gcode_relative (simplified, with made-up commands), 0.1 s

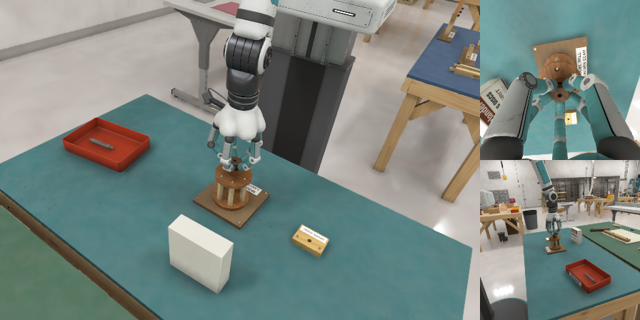R 519 58 131, 0 0 -100, -38 93 0, 24, tips 0 -20 144, 19 -6 145, 12 17 145, -11 15 145, -19 -7 145. Camera 1054 316 617, -70 -32 -63, -49 87 10

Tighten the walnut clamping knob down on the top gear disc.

G91 G1 X0.0 Y0.0 Z0.0 A0.0 B0.1 C-11.4 S9.1
M100 (index) -1.5 -0.4 -0.4
M100 (ring) 0.7 -1.3 -1.1
M100 (little) 1.1 0.8 -1.1
